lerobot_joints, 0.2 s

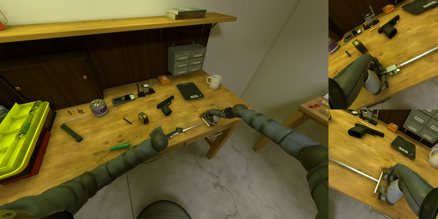R joints 56 46 -72 67 96 -40 -15, 623 -255 -4, -11 23 -97, 90 44 0, 9, tips 16 30 106, 17 66 108, 6 43 74, -10 41 66, -21 39 59. L joints 24 16 -56 107 -7 -91 87, 481 29 -4, 11 -21 -97, -89 -45 0, 4, tips 17 -34 107, 18 -62 108, 6 -44 73, -10 -41 66, -21 -40 59. Torso joints 802. Head 3 46. Camera 128 5 615, 69 4 -72, 5 -100 0
{"right_j1.pos": 55.8, "right_j2.pos": 45.5, "right_j3.pos": -72.3, "right_j4.pos": 67.3, "right_j5.pos": 95.6, "right_j6.pos": -39.9, "right_j7.pos": -14.7, "right_grip.pos": 10, "right_thumb_x.pos": 15.7, "right_thumb_y.pos": 30.0, "right_thumb_z.pos": 105.9, "right_index_x.pos": 17.3, "right_index_y.pos": 65.7, "right_index_z.pos": 107.9, "right_middle_x.pos": 5.8, "right_middle_y.pos": 43.2, "right_middle_z.pos": 74.3, "right_ring_x.pos": -9.6, "right_ring_y.pos": 40.5, "right_ring_z.pos": 66.1, "right_little_x.pos": -21.3, "right_little_y.pos": 38.9, "right_little_z.pos": 59.5, "left_j1.pos": 23.6, "left_j2.pos": 15.7, "left_j3.pos": -56.1, "left_j4.pos": 107.4, "left_j5.pos": -7.0, "left_j6.pos": -91.0, "left_j7.pos": 87.1, "left_grip.pos": 4, "left_thumb_x.pos": 17.5, "left_thumb_y.pos": -33.8, "left_thumb_z.pos": 106.7, "left_index_x.pos": 18.0, "left_index_y.pos": -61.7, "left_index_z.pos": 108.1, "left_middle_x.pos": 6.3, "left_middle_y.pos": -43.8, "left_middle_z.pos": 72.9, "left_ring_x.pos": -9.9, "left_ring_y.pos": -40.7, "left_ring_z.pos": 65.8, "left_little_x.pos": -21.0, "left_little_y.pos": -39.5, "left_little_z.pos": 59.1, "t1.pos": 801.9, "pan.pos": 3.1, "tilt.pos": 46.1}

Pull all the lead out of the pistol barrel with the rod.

{"right_j1.pos": 55.1, "right_j2.pos": 45.3, "right_j3.pos": -73.2, "right_j4.pos": 68.6, "right_j5.pos": 94.1, "right_j6.pos": -39.0, "right_j7.pos": -12.7, "right_grip.pos": 14, "right_thumb_x.pos": 14.6, "right_thumb_y.pos": 26.8, "right_thumb_z.pos": 108.1, "right_index_x.pos": 16.5, "right_index_y.pos": 67.7, "right_index_z.pos": 109.7, "right_middle_x.pos": 5.7, "right_middle_y.pos": 43.2, "right_middle_z.pos": 74.5, "right_ring_x.pos": -9.6, "right_ring_y.pos": 40.6, "right_ring_z.pos": 65.5, "right_little_x.pos": -20.7, "right_little_y.pos": 39.0, "right_little_z.pos": 58.9, "left_j1.pos": 23.6, "left_j2.pos": 15.6, "left_j3.pos": -56.1, "left_j4.pos": 106.9, "left_j5.pos": -6.9, "left_j6.pos": -90.7, "left_j7.pos": 87.1, "left_grip.pos": 0, "left_thumb_x.pos": 18.5, "left_thumb_y.pos": -37.8, "left_thumb_z.pos": 103.7, "left_index_x.pos": 19.0, "left_index_y.pos": -54.7, "left_index_z.pos": 105.1, "left_middle_x.pos": 6.3, "left_middle_y.pos": -42.8, "left_middle_z.pos": 72.9, "left_ring_x.pos": -10.0, "left_ring_y.pos": -40.6, "left_ring_z.pos": 65.4, "left_little_x.pos": -21.0, "left_little_y.pos": -39.5, "left_little_z.pos": 58.1, "t1.pos": 801.2, "pan.pos": 3.1, "tilt.pos": 46.1}
